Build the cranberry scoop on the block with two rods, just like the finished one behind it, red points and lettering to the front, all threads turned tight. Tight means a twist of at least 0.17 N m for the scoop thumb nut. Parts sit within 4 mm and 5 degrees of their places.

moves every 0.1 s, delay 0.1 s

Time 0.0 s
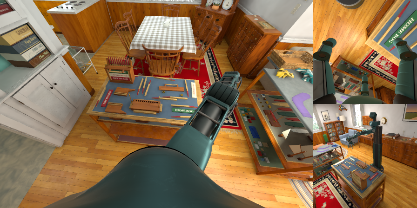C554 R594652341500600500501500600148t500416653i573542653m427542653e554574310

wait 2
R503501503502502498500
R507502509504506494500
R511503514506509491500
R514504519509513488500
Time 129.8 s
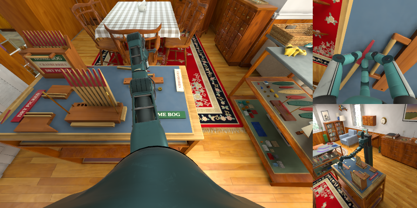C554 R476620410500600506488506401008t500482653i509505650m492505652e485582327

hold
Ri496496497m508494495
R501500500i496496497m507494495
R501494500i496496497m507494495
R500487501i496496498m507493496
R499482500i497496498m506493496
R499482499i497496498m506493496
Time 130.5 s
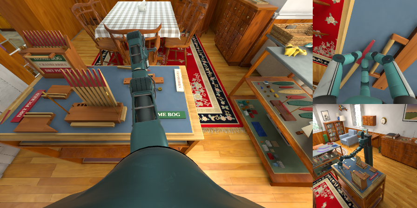C554 R477616410500600506488506401008t500482653i509505650m492504652e485579327

R500489500i497495498m506493496
Ri497495498m506493496
Ri497495498m505492496
R500500500i498495498m505492496
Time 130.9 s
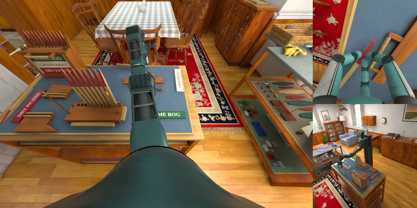C554 R477612410500600506488506401008t500482653i509505650m492504652e485577328

Ri498495498m505492496
R500497500i498495498m505492496
R500493500t500512494i498495498m505492496e500493500
R500487500i498495498m504492496e500488500
R500483500i499495498m504492496e500484500
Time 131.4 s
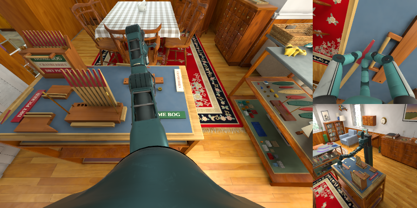C554 R477612410500600506488506401008t500482653i509505650m492505652e485576328

R500479499i499495498m504492496e500481500
R500475500i499495498m504492496e500477500
R500478500i499495498m504492496e500479500
R500481500i499494498m504492496e500481500
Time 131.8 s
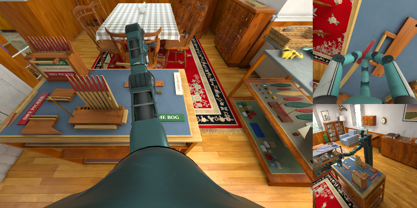C554 R477610410500600506488506401008t500482653i509505650m492505652e485575328

R500481500i500494499m504492496e500481500
R500482500i500494499m504492496e500481500
R500479500i500494499m504492496e500479500
R500479500i500494498m504492496e500479500
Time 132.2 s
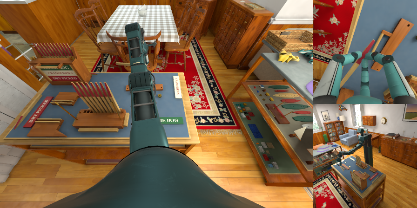C554 R477611410500600506488506401008t500482653i509505650m492505652e485575328

R500479500i500494498m504492496e500479500
R500479500i500494499m504492497e500479500
R500480500i500494499m504492496e500480500
R500479500i500494499m504492496e500480500
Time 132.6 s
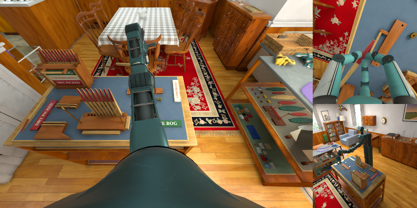C554 R477610410500600506488506401008t500482653i509505650m492505652e485575328

R500481500i500494499m504492496e500482500
R500484500i500494499m504492497e500484500
R500485500i500494499m504492497e500484500
R500483500i500494498m504492496e500483500
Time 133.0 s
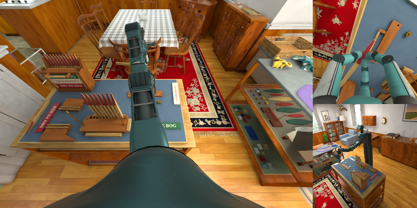C554 R477610410500600506488506401008t500482653i509505650m492505652e485575328

R500483500i500494499m504492496e500483500
R500483500i500494499m504492496e500483500
R500482500i500494499m504492496e501482500
R500481500i500494499m504492496e501481500
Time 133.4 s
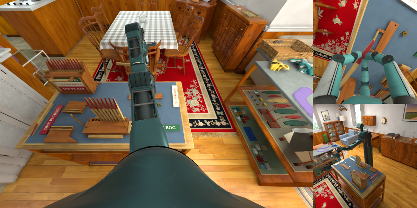C554 R477610410500600506488506401008t500482653i509505650m492505652e485574328

R500481500i500494498m504492496e501481500
R500482499i500494498m504492496e500482500
R500481499i500494498m504492496e500482500
R500483500i500494499m504492496e500482500
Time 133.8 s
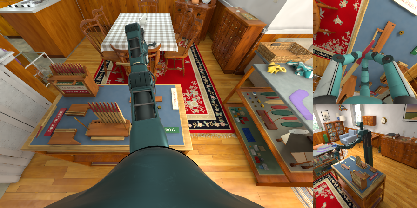C554 R477611410500600506488506401008t500482653i509505650m492505652e485575328

R500487500i500494499m504492496e500486500
R500492500i500494499m504492496e500491500
Ri500494499m504492497
Ri500494499m504492497
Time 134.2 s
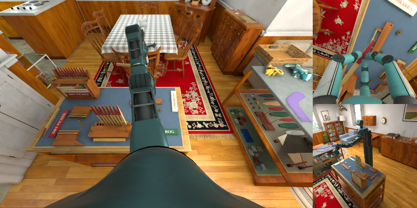C554 R476612410500600506488506401008t500482653i509505650m492505652e485577328

Ri500494499m504492496
Ri500494499m504492496
Ri500494499m504492496
R498499499500501501500i500494499m504492496
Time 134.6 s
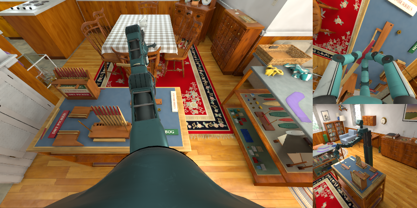C554 R477612410500600506488506401008t500482653i509505650m492505652e485577328

R491499497500504506500i500494498m504492496
R482498494501509511500i500494498m504492496
R472497490501514516500i500494498m504492496
R464496487501518521500i500494499m504492496
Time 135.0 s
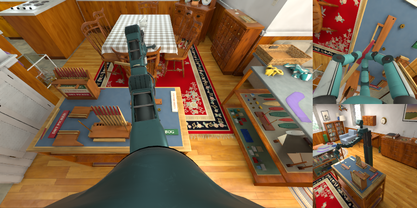C554 R471611408490599507478505402008t500482653i509505650m492505652e484582327

R460496486501520523500i500494499m504492496
R459495485500521524500i500494499m504492496
R459495484500521525500i500494499m504492497
R459495483500520526500i500494499m504492497
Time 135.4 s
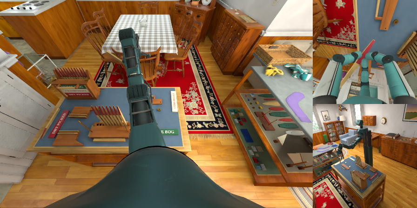C554 R453609402460590516450493413008t500482653i509505650m492505652e480593323

R460495483499520526500i500494499m504492497
R460495482499520525500i500494499m504492496
R460495481499520525500i500494499m504492496
R460495481498519526500i500494499m504492496
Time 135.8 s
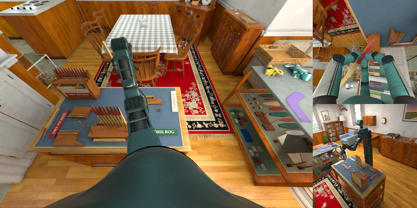C554 R434607395436570532433471431008t500482653i509505650m492505652e475605315

R462495481498518527500i500494498m504492496
R463495480497518527500i500494498m504492496
R464494479497518527500i500494498m504492496
R465494479496518527500i500494499m504492496
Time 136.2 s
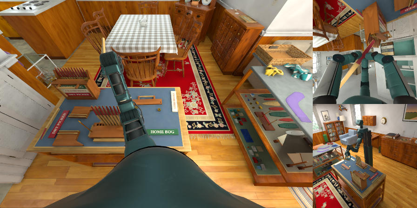C554 R417604387425543550434442452008t500482653i509505650m492504652e469616305

R466495478495517528500i500494499m504492496
R469495479495516528500i500494499m504492496
R472496479494515528500i500494499m504492497
R474496479493514529500i500494499m504492497
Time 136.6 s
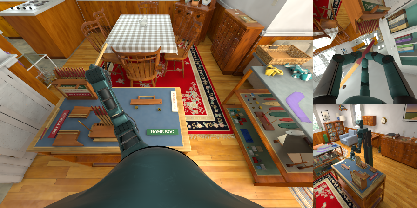C554 R403601378428517567454416472008t500482653i509505650m492504652e464624294

R477497479493513529500i500494499m504492497
R479498479492512529500i500494498m504492496
R482498478491511529500i500494498m504492496
R485499477491510529500t500512494i500494498m504492496
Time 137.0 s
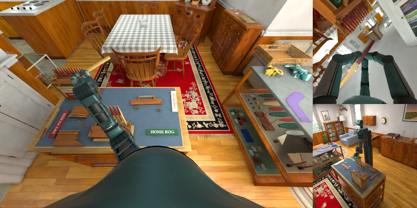C554 R394599369439496579491401488008t500482653i509505650m492504652e460629284

R488502476491510529500i500494499m504492496
R492504475490510530500i500494499m504492496
R495506474490509530500i500494499m504492496
R498508472490508530500i500494499m504492496
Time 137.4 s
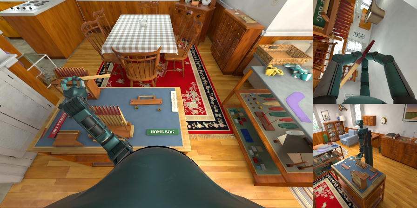C554 R389600358457485589533406500008t500482653i509505650m492505652e461634274

R501510471489507530500i500494499m504492496
R504511470488506529500i500494499m504492496
R507512469488505529500i500494498m504492496
R509512468488505530500i500494498m504492496
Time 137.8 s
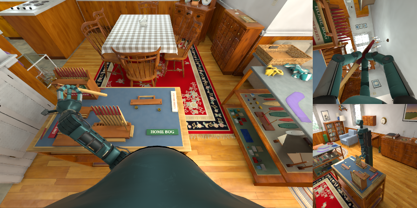C554 R390604346473485595571430509008t500482653i509505650m492505652e465640264

R513513467487505529500i500494499m504492497
R518514467487505529500i500494499m504492496
R525516469487505528500i500494499m504492496
R529518475488504524500i500494499m504492496
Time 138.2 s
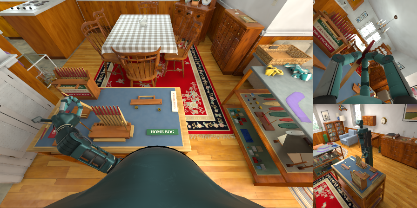C554 R397610331485495599594469513008t500482653i509505650m492505652e475646255

R527520490492503515500i500494499m504492497
R522520503496502507500i500494499m504492497
R515515507i500494498m504492496
R508509506500501501500i500494498m504492496
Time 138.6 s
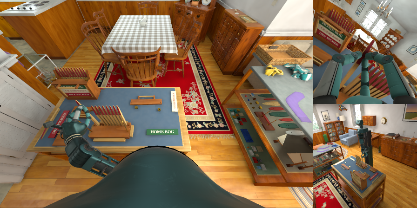C554 R408619328489503599599489512008t500482653i509505650m492505652e485649251

R503504503i500494499m504492496
Ri500494499m504492496
Ri500494499m504492496
Ri500494498m504492496
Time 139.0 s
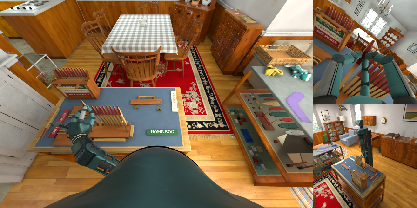C554 R410620329489503599599490511008t500482653i509505650m492505652e486649251

Ri500494498m504492496
Ri500494499m504492497
R500501500i500494499m504492496
R499503500502503499500i500494499m504492496
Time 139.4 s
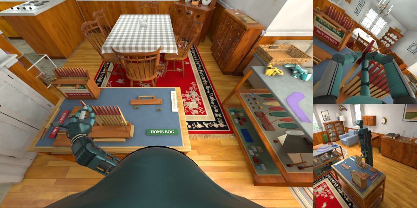C554 R409620329489503599599490511008t500482652i509505650m492505652e486649250

R498505499504505498500i500494499m504492496
R498505499504505498500i500494499m504492497
R499505499503504498500i500494499m504492497
Ri500494498m504492496
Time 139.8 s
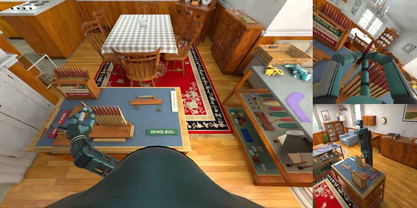C554 R409622329495498600599487504008t500482652i509505650m492505652e485649250

Ri500494499m504492496
R500500500i500494499m504492496
Ri500494499m504492496
Ri500494498m504492496
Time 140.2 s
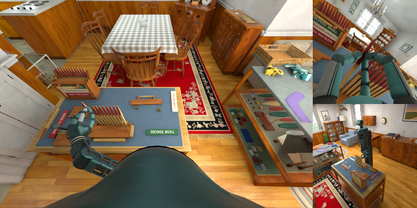C554 R409623329497497600599486503008t500482652i509505651m492505652e485649250

Ri500494498m504492496
R500501500i500494498m504492496
R501504499i500494499m504492496
R502507499501501501500i500494499m504492496
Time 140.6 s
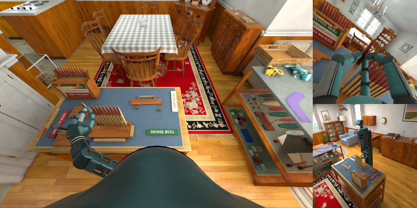C554 R409623329496497600599486503008t500482652i509505650m492505652e485649250

R502509500i500494499m504492496
R503510500500500502500i500494499m504492497
R505511500500500503500i500494499m504492497
R506510500500500503500i500494499m504492497
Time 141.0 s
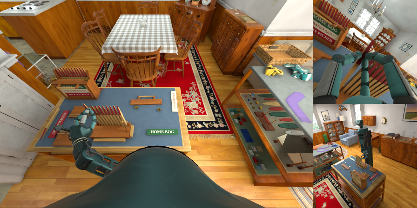C554 R410627329497497600599489502008t500482652i509505650m492505652e488649249

R503506500i500494499m504492496
R501502500i500494499m504492496
Ri500494499m504492496
Ri500494498m504492496
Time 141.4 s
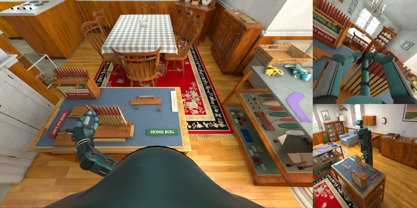C554 R411629329497496600600491502008t500482652i509505651m492505652e489649249

Rt500508497i500496499m503495498
R499500500t500502500i500499500m501499500
Rt500499500i501500500m499500500
R498500500t500499499i502501500m499501499
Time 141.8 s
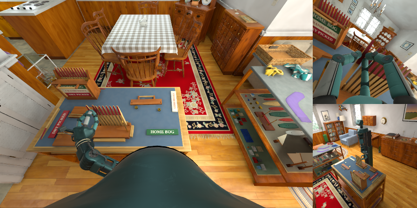C554 R411629329497496600600491502010t500481653i509505650m491505652e489649249

R498499497t500499499i503501500m498501499
R500497489t500498500i503502501m497501500
R504492482501501501500t500500499i501501500m499500500
R515485479501503503500t500501500i501501500m499500500
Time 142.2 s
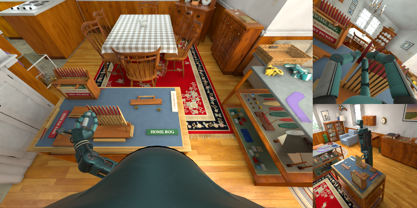C554 R411628324498496600600491502015t500479653i511507651m489506652e490650248

R527477482502505504500t500503500i502501501m496502500
R539469492503508506500t500503500i503502501
R547466502504510508500i503501502m497502501
R549466510505511508500i502501501
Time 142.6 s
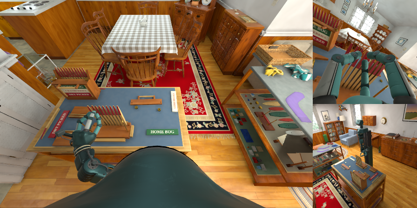C554 R427615320508493599600500492017t500482652i514508652m486508652e496650246

R548468515505512508500
R548470520505513509500
R548471524506513509500
R547473527506513509500
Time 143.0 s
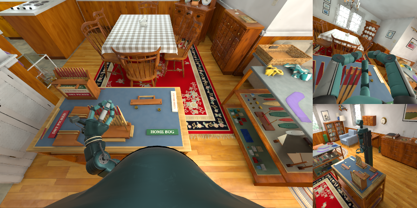C554 R449602329527488595596514474018t500483652i515508652m485509653e498650245

R546475527506513509500
R544477526505513508500
R539480524505511507500
R530485518504508505500
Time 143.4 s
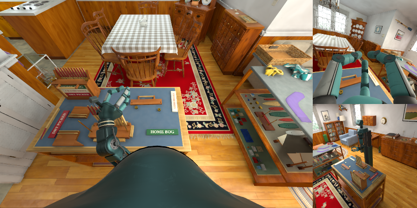C554 R468592339546485588587528459018t500483652i515508652m485509653e494650250

R519490511502505504500
R509495504501503502500
hold
hold
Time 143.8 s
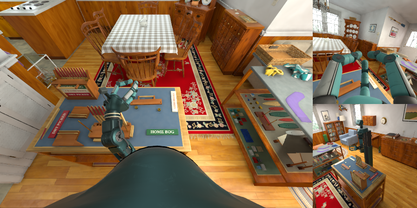C554 R474589342551485585584532456018t500483652i515508652m485509653e493650252

hold
hold
hold
hold
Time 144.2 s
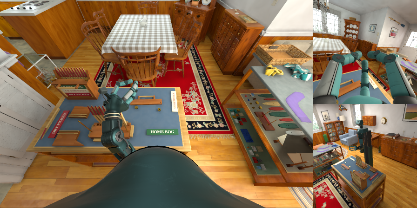C554 R474589342551485585584532456018t500483652i515508652m485509653e493650252

hold
hold
B499500498
B497500489
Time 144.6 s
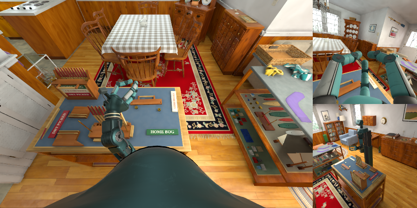C554 R474589342551485585584532456018t500483652i515508652m485509653e493650252

R500500500 B494500476
R501500500 B490500462
B486501451
B483501441
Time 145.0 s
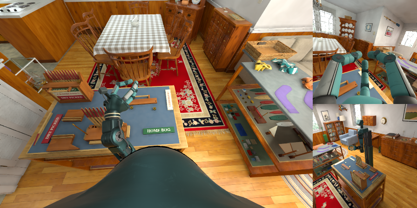C554 R474590342551485585584532456018t500483652i515508652m485509653e493650251

R501499498 B482501434
B481501428
B480501425
R500500501 B479502424
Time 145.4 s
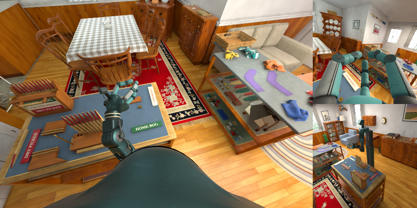C554 R474589342551485585584532456018t500483652i515508652m485509653e493650252

B479502426
B481501431
B483501439
B485501446
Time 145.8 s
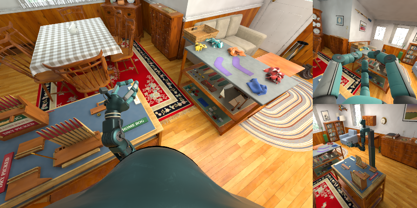C554 R474589343551485585584532456018t500483652i515508652m485509653e493650252

R499501501 B488501457
B492501470
R499500500 B495500483
B498500494
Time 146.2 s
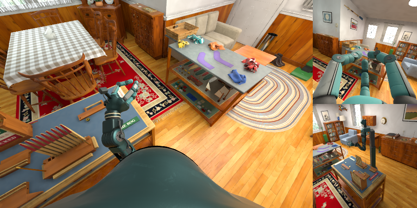C554 R474589342551485585584532456018t500483652i515508652m485509653e493650252

R498500501 B497500497
B494500495
B490500492
B486500489
